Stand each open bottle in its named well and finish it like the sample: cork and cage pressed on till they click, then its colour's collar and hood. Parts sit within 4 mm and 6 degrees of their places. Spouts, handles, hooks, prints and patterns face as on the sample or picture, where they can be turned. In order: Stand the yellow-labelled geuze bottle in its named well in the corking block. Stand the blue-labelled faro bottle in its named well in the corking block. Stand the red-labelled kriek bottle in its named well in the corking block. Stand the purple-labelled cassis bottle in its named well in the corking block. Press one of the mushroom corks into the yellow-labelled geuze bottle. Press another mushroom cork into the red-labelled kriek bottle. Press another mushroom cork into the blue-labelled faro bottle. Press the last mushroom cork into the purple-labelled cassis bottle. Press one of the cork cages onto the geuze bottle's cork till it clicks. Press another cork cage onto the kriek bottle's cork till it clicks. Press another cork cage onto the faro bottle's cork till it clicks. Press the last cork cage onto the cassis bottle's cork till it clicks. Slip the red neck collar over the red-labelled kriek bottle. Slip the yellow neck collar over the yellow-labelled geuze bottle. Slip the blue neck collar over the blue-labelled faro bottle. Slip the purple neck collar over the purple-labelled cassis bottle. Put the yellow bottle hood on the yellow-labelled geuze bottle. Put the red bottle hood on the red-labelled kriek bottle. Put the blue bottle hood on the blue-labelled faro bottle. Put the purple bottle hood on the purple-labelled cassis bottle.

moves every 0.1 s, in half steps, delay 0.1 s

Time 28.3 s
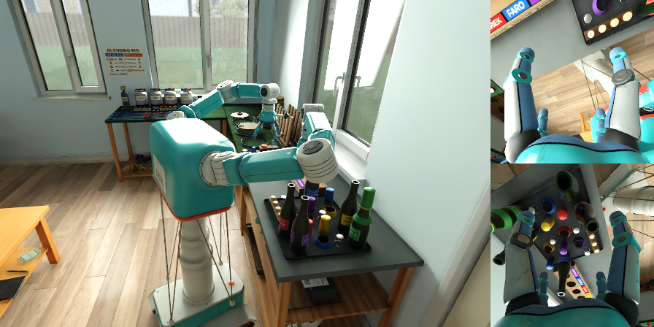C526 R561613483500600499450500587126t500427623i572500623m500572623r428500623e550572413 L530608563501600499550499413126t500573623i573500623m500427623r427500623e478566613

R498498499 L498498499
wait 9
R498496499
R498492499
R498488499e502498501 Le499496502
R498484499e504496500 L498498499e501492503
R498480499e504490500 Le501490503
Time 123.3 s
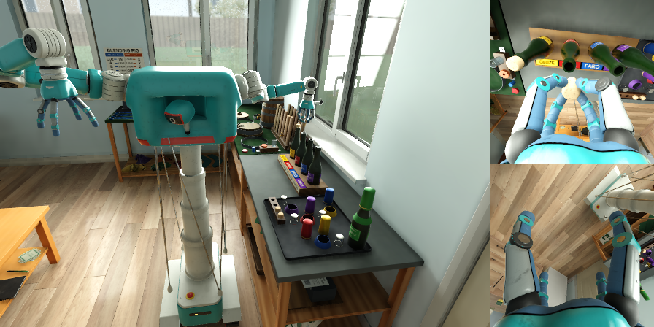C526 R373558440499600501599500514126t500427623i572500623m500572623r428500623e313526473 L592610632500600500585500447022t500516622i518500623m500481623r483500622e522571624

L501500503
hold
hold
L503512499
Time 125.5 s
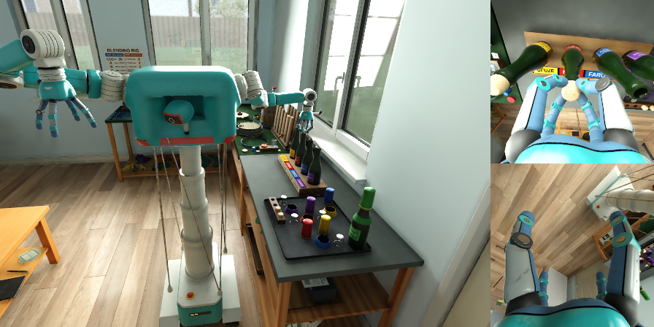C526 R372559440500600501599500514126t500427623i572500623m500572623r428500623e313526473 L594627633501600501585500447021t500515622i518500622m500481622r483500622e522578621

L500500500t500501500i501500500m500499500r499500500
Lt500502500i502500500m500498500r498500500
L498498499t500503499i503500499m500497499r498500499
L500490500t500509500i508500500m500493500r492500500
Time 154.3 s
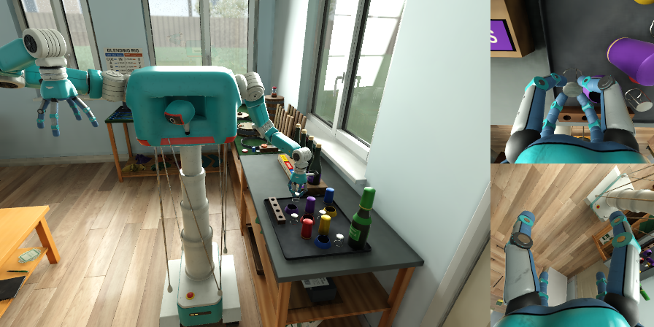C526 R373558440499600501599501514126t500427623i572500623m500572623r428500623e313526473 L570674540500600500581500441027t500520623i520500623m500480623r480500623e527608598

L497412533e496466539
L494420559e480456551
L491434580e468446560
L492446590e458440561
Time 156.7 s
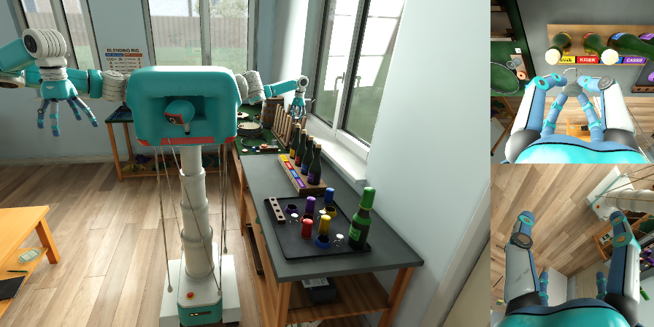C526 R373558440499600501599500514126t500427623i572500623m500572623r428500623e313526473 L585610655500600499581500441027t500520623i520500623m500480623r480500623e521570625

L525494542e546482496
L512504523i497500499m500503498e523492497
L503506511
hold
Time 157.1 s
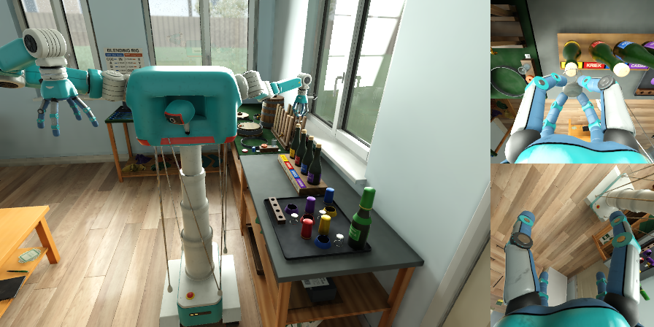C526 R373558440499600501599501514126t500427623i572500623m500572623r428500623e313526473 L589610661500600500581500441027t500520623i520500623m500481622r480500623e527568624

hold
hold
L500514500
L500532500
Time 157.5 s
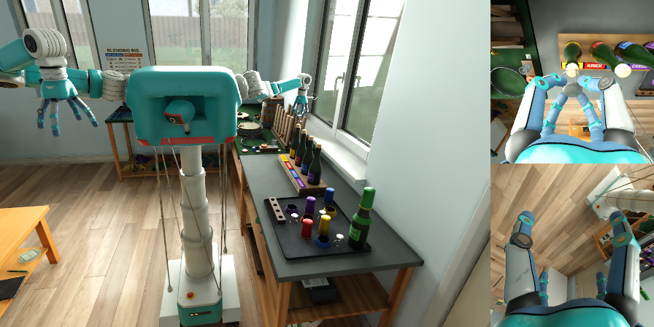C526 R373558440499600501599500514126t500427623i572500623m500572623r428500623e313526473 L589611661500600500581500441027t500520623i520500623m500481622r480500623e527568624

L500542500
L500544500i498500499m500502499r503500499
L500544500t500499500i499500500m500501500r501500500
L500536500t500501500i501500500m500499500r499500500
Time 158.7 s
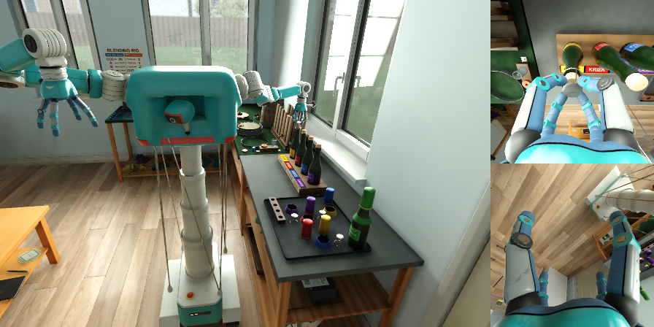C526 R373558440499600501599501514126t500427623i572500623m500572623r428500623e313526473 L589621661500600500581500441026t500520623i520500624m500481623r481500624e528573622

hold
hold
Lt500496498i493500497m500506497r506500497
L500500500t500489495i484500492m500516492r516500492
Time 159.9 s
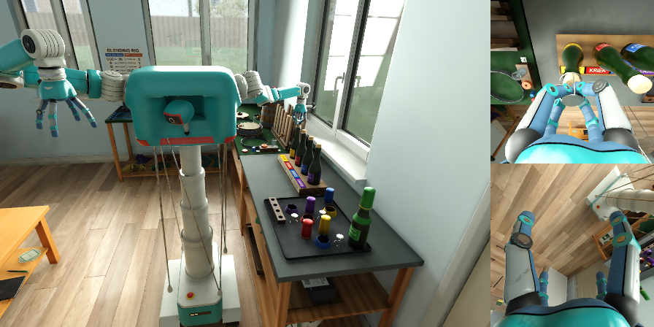C526 R372559439500600501599500514126t500427623i572500623m500572623r428500623e313526473 L589623661500600501581500441007t500509620i498500614m500489621r490500622e528574622

L502526501t500500501i508500505m500505498r506500497
Li507500505
hold
L500532500
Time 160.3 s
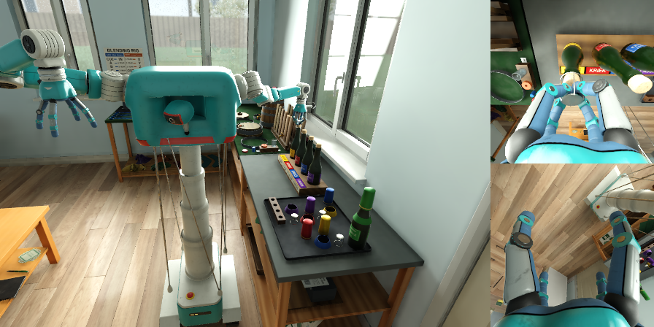C526 R372559439500600501599500514126t500427623i572500623m500572623r428500623e313526473 L589623661501600501581500441007t500509620i499500615m500489621r490500622e528574622

L500538500
hold
hold
hold
L500542500
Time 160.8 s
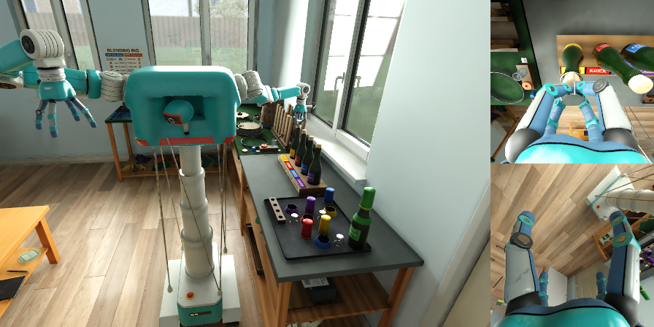C526 R372559439500600501599500514126t500427623i572500623m500572623r428500623e313526473 L589623661501600501581500441007t500509620i499500615m500489621r490500622e528574622

L500544500
Lm500506498
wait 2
L501522498t500501501i508500505m500504498r504500498
L501502498t500509503i517500507m500495501r495500501
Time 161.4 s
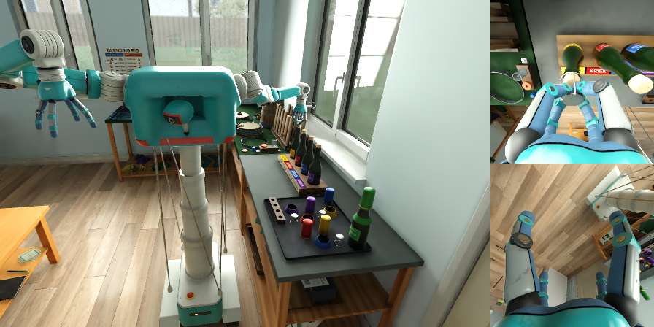C526 R372559439500600501599500514126t500427623i572500623m500572623r428500623e313526473 L589623661501600501581500441007t500509620i499500615m500489622r490500621e528574622

L502500501t500516504i526500508m500486502r485500502
L500498500t500518503i527500506m500483502r482500502
L499490497t500518503
L501482498t500507502i503500501m500499500r499500500
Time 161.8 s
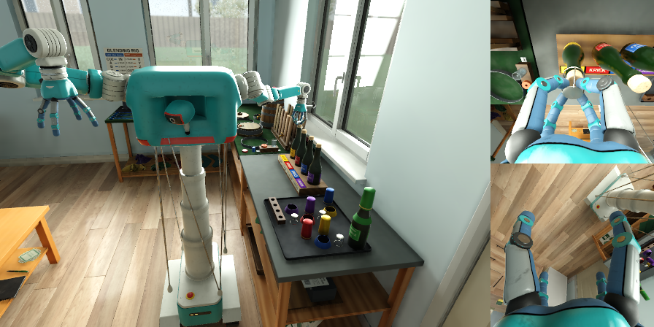C526 R372558440500600501599500514126t500427623i572500623m500572623r428500623e313526473 L589622661500600500581500441033t500523622i523500623m500476623r477500623e528573622

L502472501t500498501e501492503
L499468502t500494500e502494501
L498478499t500495500i497500500e501494503
Lm500501500
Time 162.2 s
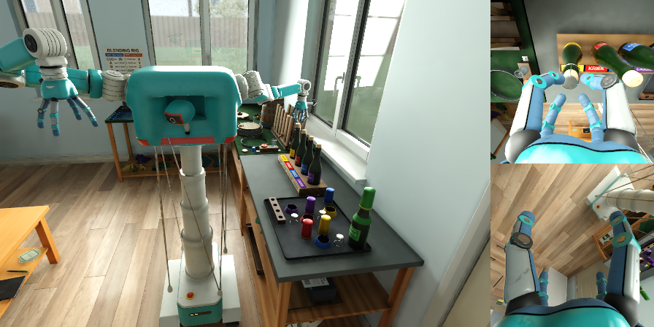C526 R373558440499600500599500514126t500427623i572500623m500572623r428500623e313526473 L589617661500600500581500441034t500524623i523500623m500477623r478500623e528571623

Lm500501500
hold
Lt500495500i496500500m500504500r504500500
L500502500t500494500i495500500m500505500
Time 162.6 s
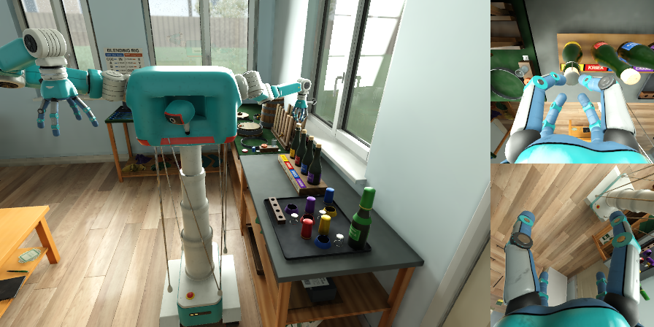C526 R373558440499600501599500514126t500427623i572500623m500572623r428500623e313526473 L589617661500600500581500441029t500521624i521500623m500479623r479500623e528571623

L500508500t500494500i495500500m500505500r505500500
L500512500t500495500i495500500m500505500r505500500
L500512500i495500500m500505500r505500500
L500512500t500497499i496500499m500503499r503500499
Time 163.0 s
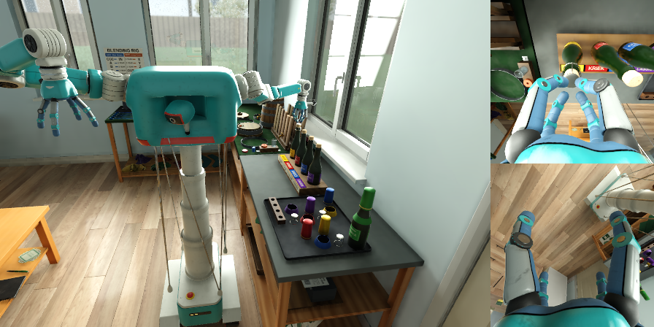C526 R373558440499600501599501514126t500427623i572500623m500572623r428500623e313526473 L589619661500600500581500441016t500514624i515500623m500484623r484500623e528572623

L500512500t500492496i489500495m500510495r510500495
L500512500t500500499i499500500m500501500r501500500
L500514500t500502501
L500516500
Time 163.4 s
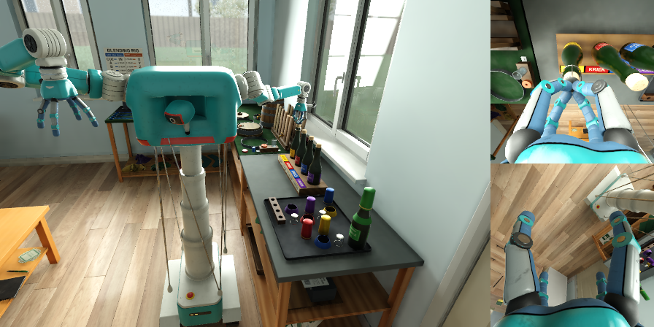C526 R373558440499600501599500514126t500427623i572500623m500572623r428500623e313526473 L589622661500600500581500441008t500510621i510500621m500489622r488500622e528573622

L500522500i504500502r499500501
L499530502t500504502i505500502m500497502
L499536502t500505503
L499536502i506500503m500496503
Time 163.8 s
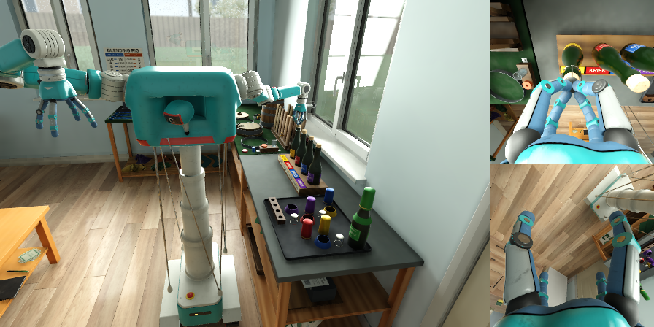C526 R372559439500600501599500514126t500427623i572500623m500572623r428500623e313526473 L589622661501600501581500441008t500510621i510500621m500489621r487500623e528573622

Lt500506504i507500503
Lt500507504m500495503
Li508500504m500495504
L497532501t500514505i514500504m500489504r495500500
L499518502t500525504i525500503m500478503r487500500
L500502500t500530503i531500502m500471502r484500500
L501496498t500532503i531500502m500479501e501504498
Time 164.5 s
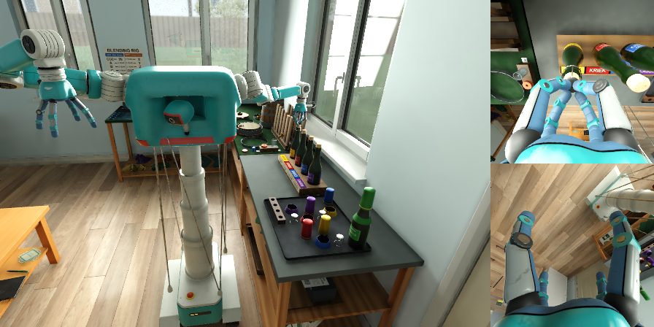C526 R372559440500600501599500514126t500427623i572500623m500572623r428500623e313526473 L589622661500600501581500441026t500517622i520500623m500478624r480500623e528572623

L499496497t500519502i505500500m500500499r497500500
L500488496t500516499i498500499m500501499r494500500
L501474489t500496499i494500499
L504474468t500490499
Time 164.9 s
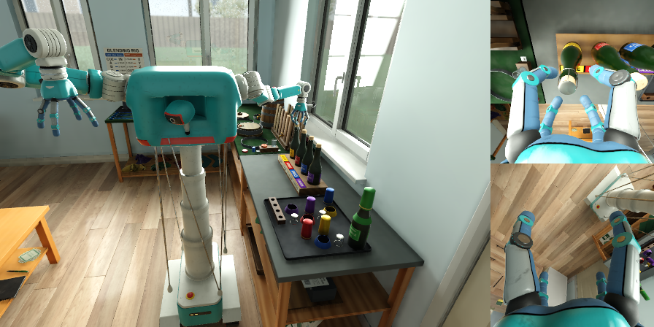C526 R373558440499600501599501514126t500427623i572500623m500572623r428500623e313526473 L589620660500600500581500441064t500545624i535500623m500469623r471500623e527572623

L507482447t500488500i498500500
L513490425e489528491
L517494413t500497500e494534487
L515498417e498532487
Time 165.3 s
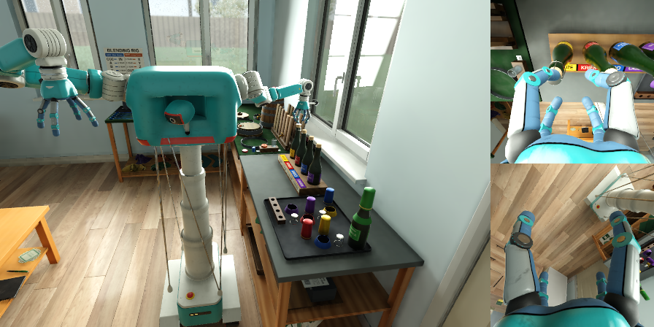C526 R373558440499600500599501514126t500427623i572500623m500572623r428500623e313526473 L591616647500600500581500441053t500533623i533500623m500467623r468500623e524577621

L510504430e500526488
L505512455e499520490
L504516477e499516493
L503512490
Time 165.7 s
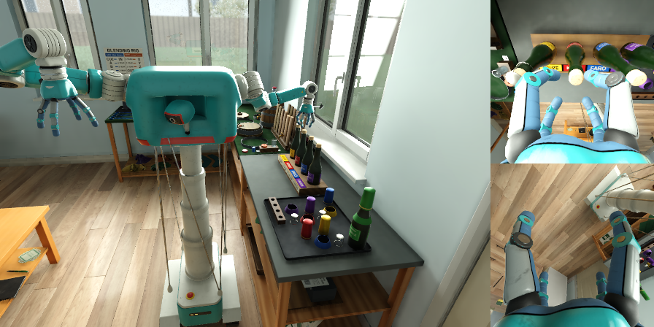C526 R373558440499600501599501514126t500427623i572500623m500572623r428500623e313526473 L593618634500600500581501441052t500533623i533500623m500467623r467500623e524582619

hold
hold
hold
L499510502t500499500i498500500m500502500r501500500
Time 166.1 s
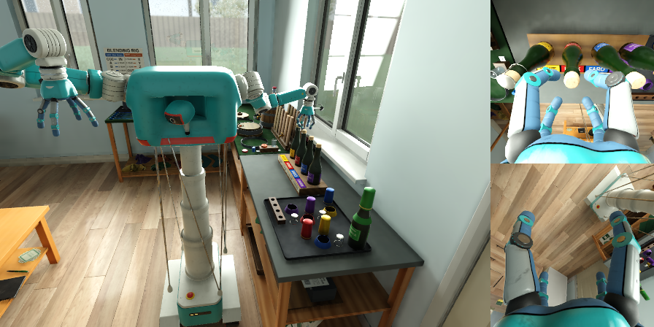C526 R373558440499600501599500514126t500427623i572500623m500572623r428500623e313526473 L593619633500600500581500441052t500533623i533500623m500467623r467500623e524582619

L498524503t500492498i489500497m500511497r511500497
L496536502t500496500i497500500m500503500r503500500
L497544501t500493498i491500498m500509498r509500498
L500546500t500486494i480500492m500520492r519500492
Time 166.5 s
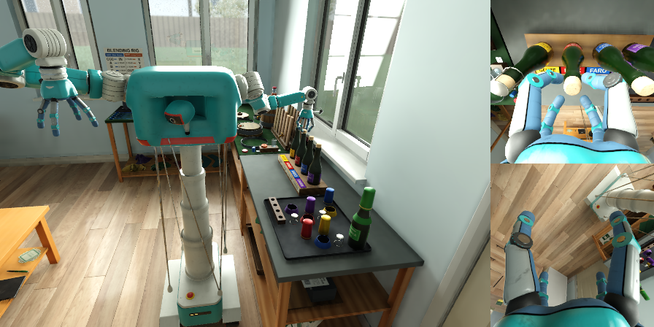C526 R373558440499600501599500514126t500427623i572500623m500572623r428500623e313526473 L593627634500600500581500441040t500527622i526500622m500473622r473500622e523585618

L500542500t500498499i496500499m500503499r503500499e501522487
L500534500t500505503i507500503m500493503r493500503
L498536499t500503502i502500502m500498502r499500502
Lt500490496i485500494m500515494r515500494
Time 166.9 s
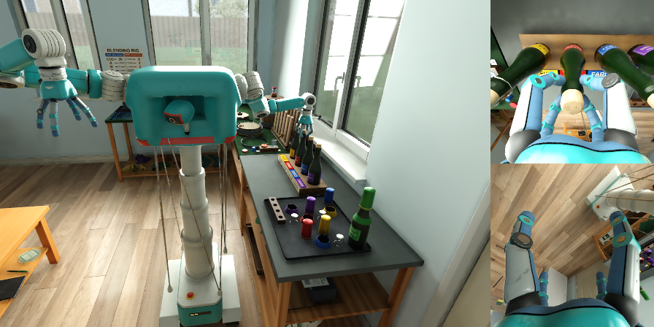C526 R373558440499600501599501514126t500427623i572500623m500572623r428500623e313526473 L593635634500600500581500441037t500526623i524500622m500476622r475500622e523589616

L499502502t500479489i470500483m500530483r530500483
Lt500501502i504500502m500496502r495500502
Lt500498500i493500498m500506498r506500498
Lt500488495i480500490m500519491r519500491
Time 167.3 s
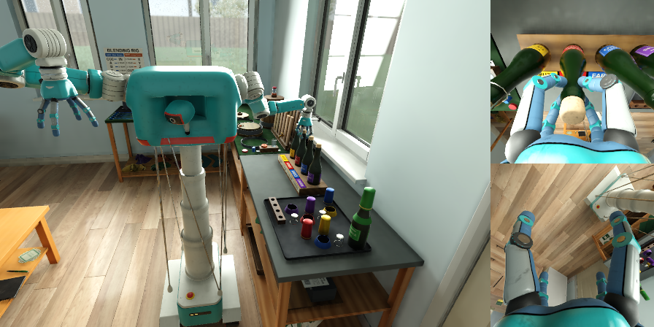C526 R373558440499600501599501514126t500427623i572500623m500572623r428500623e313526473 L593636634500600500581500441028t500522622i521500622m500480621r480500621e523589616

L500496500t500479488i469500479m500530480r531500480
L500492500500498500500m500528481r529500481
L500486500500494500500i471500481
L500484500500490500500
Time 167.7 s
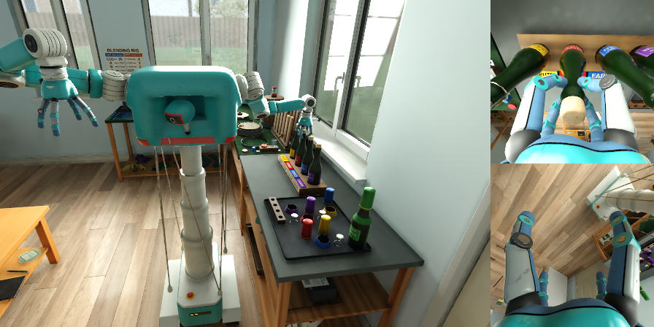C526 R373558440499600500599501514126t500427623i572500623m500572623r428500623e313526473 L593635634500600500582500443024t500520621i518500621m500483621r482500621e523589616

L500490500500488500500
L500498500500492500500
L500504500
hold
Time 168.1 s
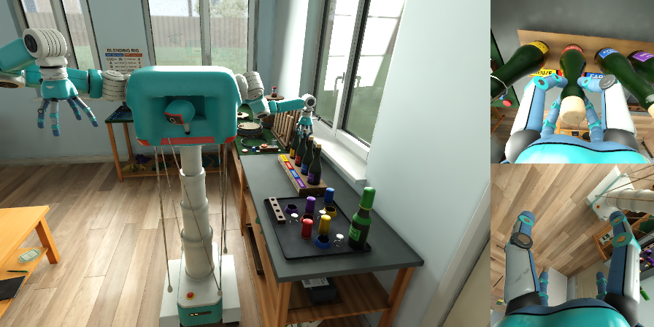C526 R373558440499600500599501514126t500427623i572500623m500572623r428500623e313526473 L593636634500600500585500448024t500520621i518500621m500483621r482500621e523589615

L498498499
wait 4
L500494500
L500492500
hold
hold
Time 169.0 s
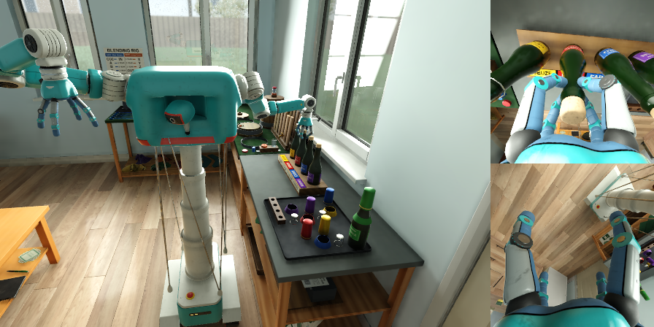C526 R373558440499600501599501514126t500427623i572500623m500572623r428500623e313526473 L593636634500600500585500447024t500520621i518500621m500483621r482500621e523589615

hold
Lt500490495i484500492m500515492r516500492
Lt500501500i499500500m500501500r501500500
Lt500501500i501500500m500499500r499500500
Lt500502500i502500500m500498500r498500500
hold
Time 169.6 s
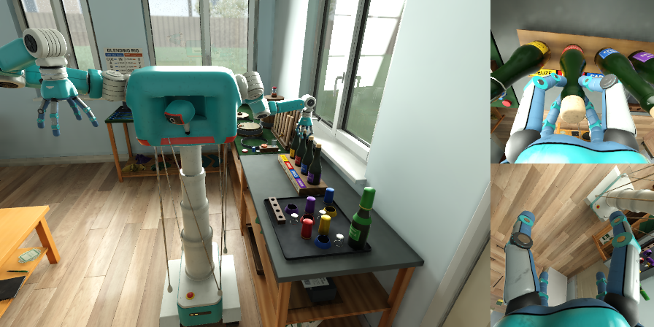C526 R373558440499600501599501514126t500427623i572500623m500572623r428500623e313526473 L593636634500600500585500447028t500522621i521500622m500480622r479500622e523589615

hold
Lm500500499r500500499
hold
L498496499t500504500i505500500m500494500r495500500
Lt500506501i507500500m500493501r494500501
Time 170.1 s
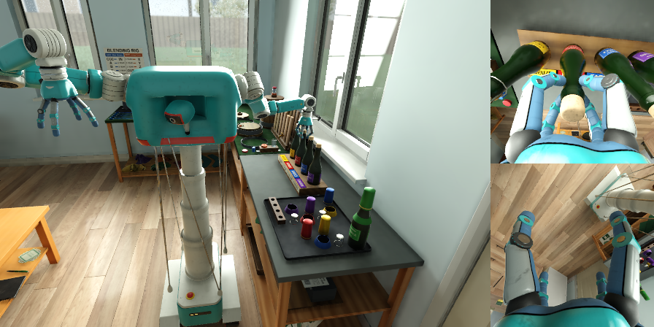C526 R373558440499600501599501514126t500427623i572500623m500572623r428500623e313526473 L593635634500600500585500447032t500523621i522500622m500478621r478500621e523589616

L500492500i507500501m500493502r493500502
L500488500t500504502m500495502
L500476500i503500501r497500501
L500458500
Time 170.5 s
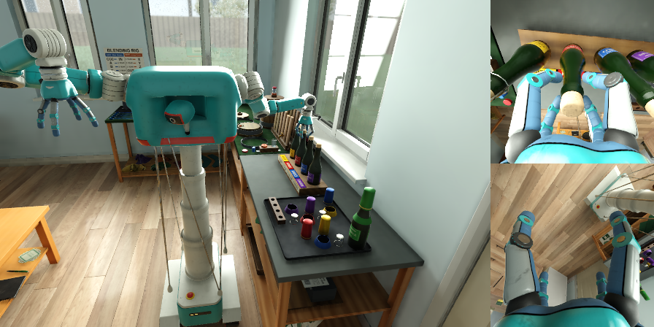C526 R373558440499600501599501514126t500427623i572500623m500572623r428500623e313526473 L593632634500600500585500447045t500530623i529500623m500471623r471500623e523588616

L500440500m500499500e504482509
L500426500m500499500e507478511
L499428493500498500500
L493444480500496500500
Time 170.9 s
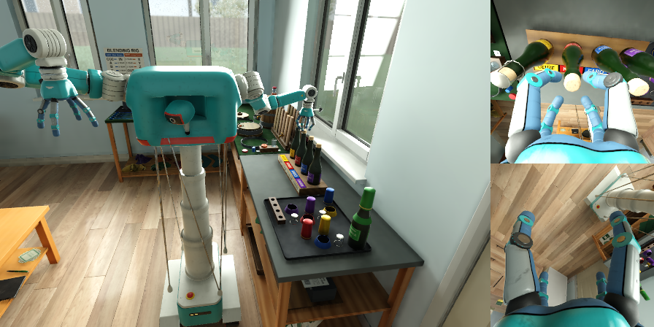C526 R373558440499600501599501514126t500427623i572500623m500572623r428500623e313526473 L593618633500600500585500448046t500530623i530500623m500470623r471500623e524583619

L484468459500494500500
L472488431500492500500
L468502410500492500500e468518496
L469510402500492500500e467506502
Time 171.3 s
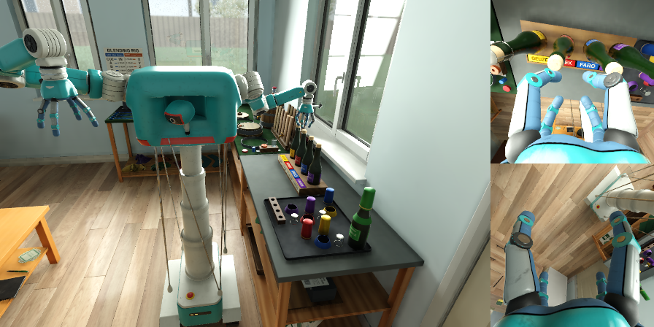C526 R373558440499600500599501514126t500427623i572500623m500572623r428500623e313526473 L588615619500600500588500452047t500530623i530500623m500470623r471500623e519585618

L473514397500492500500e479510497
L482518395500490500500e494510494
L487520394499490502500e508514491
L491522394499492502500e521510491
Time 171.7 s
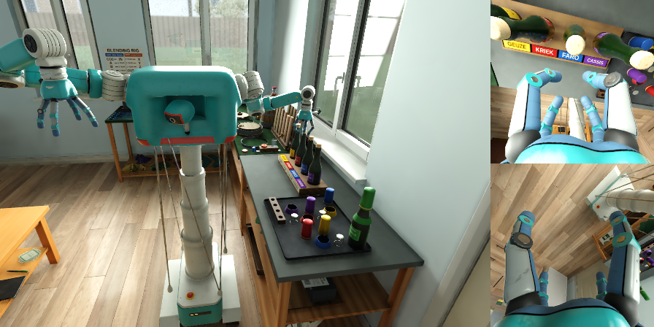C526 R373558440499600500599501514126t500427623i572500623m500572623r428500623e313526473 L583619596500600501591500458047t500530623i530500623m500470623r471500623e517588617

L496524394498492499500e530514487
L501528397498490499500e540510486
L506534400500490500500e547516478
L511540400500492500500e556512474
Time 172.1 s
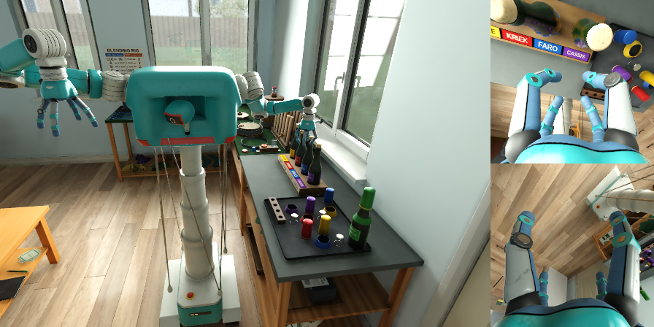C526 R373558440499600500599500514126t500427623i572500623m500572623r428500623e313526473 L583625573500600501593500465047t500530623i530500623m500470623r471500623e526590614

L514546402498492499500e557516468
L516550408500490500500e559514465
L518554411500490500500e559518458
L523556412498492499500e561514454
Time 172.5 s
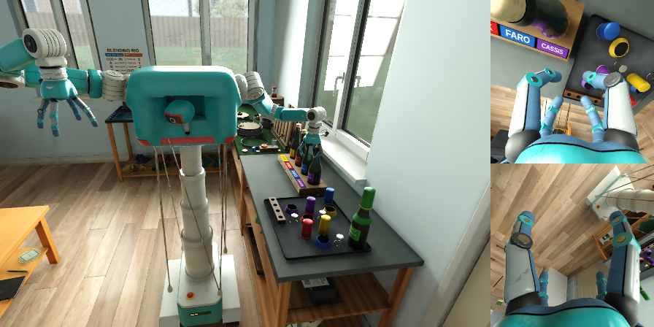C526 R373558440499600500599500514126t500427623i572500623m500572623r428500623e313526473 L586637552500600501596501471047t500530623i530500623m500470623r471500623e539594606

L523556412498492499500e557520445
L523554412500490500500e546534432
L522552409500490500500e537542422
L520550408500492500500e533540418
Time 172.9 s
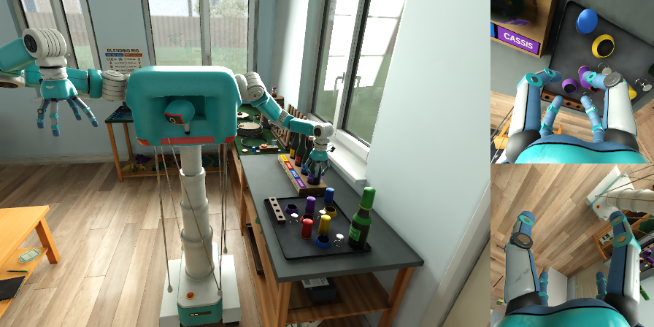C526 R373558440499600500599500514126t500427623i572500623m500572623r428500623e313526473 L591649532499600500598501478047t500530623i530500623m500470623r471500623e550600591

L519550410498492499500e527536416
L518554411498492499500e521534415
L513562425501492498500
L509574448501492498500
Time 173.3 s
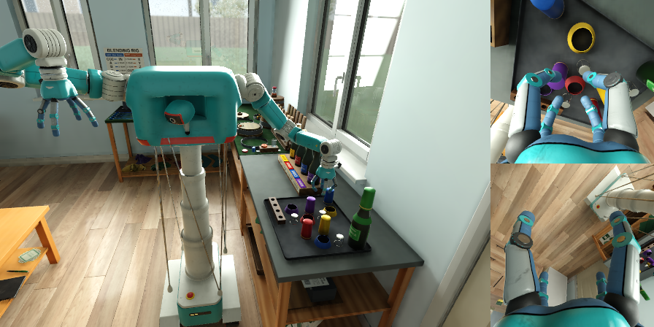C526 R373558440499600501599500514126t500427623i572500623m500572623r428500623e313526473 L595662513499600501599501484047t500530623i530500623m500470623r471500623e555608573

L504572472498492499500
L500558491498494499500
L499536502
L499514502
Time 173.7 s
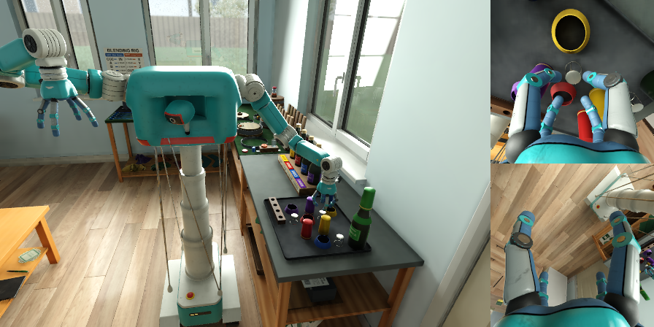C526 R373558440499600501599500514126t500427623i572500623m500572623r428500623e313526473 L596675509500600500599500488047t500530623i530500623m500470623r471500623e553611567

hold
hold
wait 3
L501500503
hold
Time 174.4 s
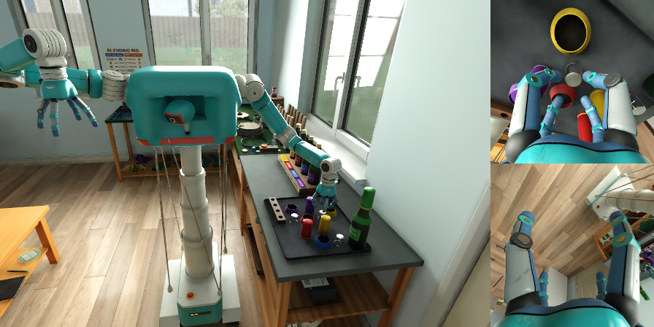C526 R373558440499600501599501514126t500427623i572500623m500572623r428500623e313526473 L596676509500600500599500488047t500530623i530500623m500470623r471500623e553611567

hold
hold
L501512498t500495500i496500500m500505500r504500500
L500528496
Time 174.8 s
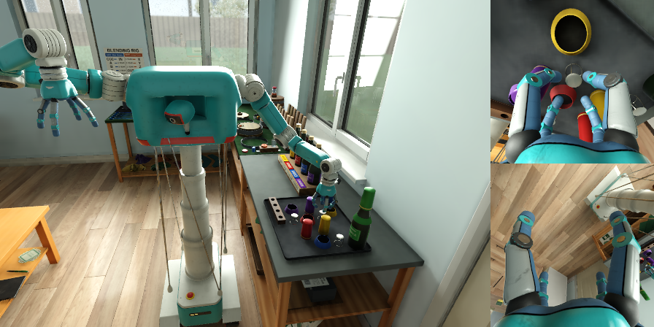C526 R373558440499600501599500514126t500427623i572500623m500572623r428500623e313526473 L596677509500600500599500488045t500529623i529500623m500471623r471500623e553611567

L500532496i495500500
L500526500t500497499i496500499m500504499r503500499
L499514502t500496499i496500499m500505499r504500499
Lt500499500i499500500m500501500r501500500
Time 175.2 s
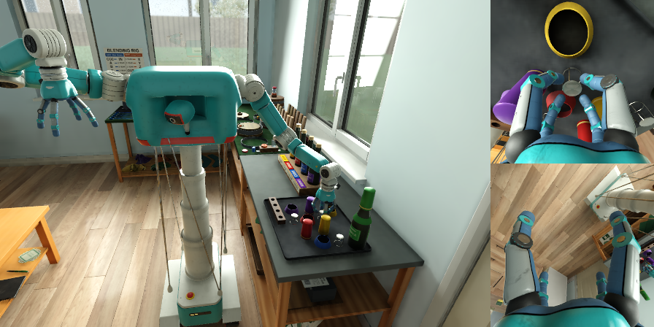C526 R373558440499600501599501514126t500427623i572500623m500572623r428500623e313526473 L596683509500600500599500488034t500524623i524500622m500476623r475500622e552612565

Lr500500501
Lt500497501i498500501m500503501r501500501
Lt500495500i496500500m500504500r503500500
Lt500495500i496500500m500505500r504500500
Lt500496500i495500500m500504500r504500500
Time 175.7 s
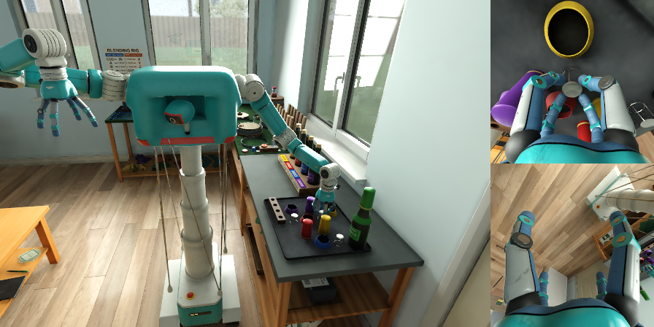C526 R373558440499600501599501514126t500427623i572500623m500572623r428500623e313526473 L596683509500600500599500488028t500520623i522500623m500479623r477500623e552612565

Lt500499500m500501500r504500500
Lt500498499i499500500m500503499r501500500
Lt500496498i496500498m500506498r503500499
hold
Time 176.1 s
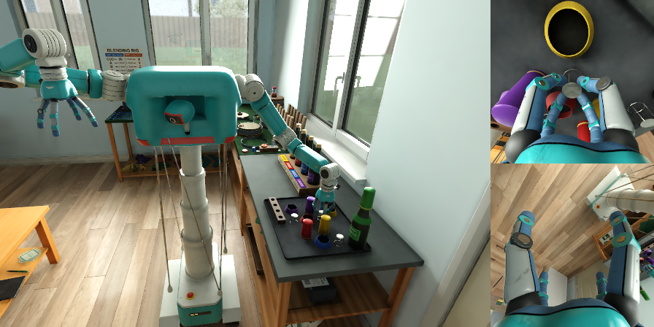C526 R373558440499600501599501514126t500427623i572500623m500572623r428500623e313526473 L596683509500600500599500488026t500519624i520500624m500480624r480500623e552612565

hold
L500476500t500497499r502500499
L500450500m500502499e502494513
L500426504i499500500e505490519
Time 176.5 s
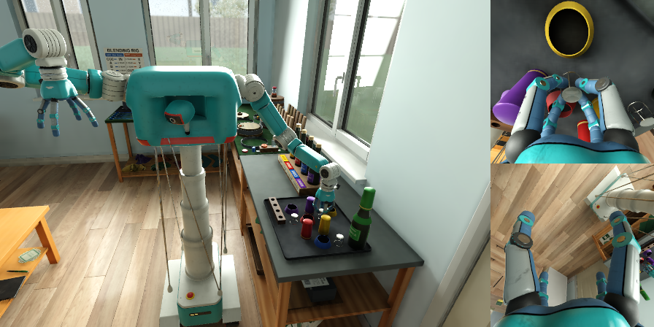C526 R373558440499600501599501514126t500427623i572500623m500572623r428500623e313526473 L596679509500600500599500488017t500515622i516500622m500485622r483500622e553612566

L499412513
L496410535i499500500r501500500
L489416560
L485424579m500501500e495462582
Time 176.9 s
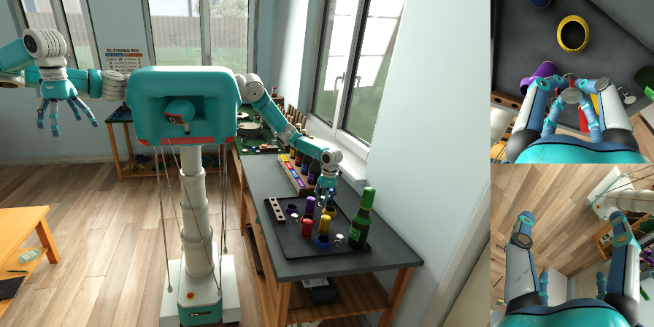C526 R373558440499600501599501514126t500427623i572500623m500572623r428500623e313526473 L595661514500600500599500488016t500514622i516500622m500486622r483500622e554607577

L484432588499498502500e494450591
L483440590
L482442589
L479442589i499500500
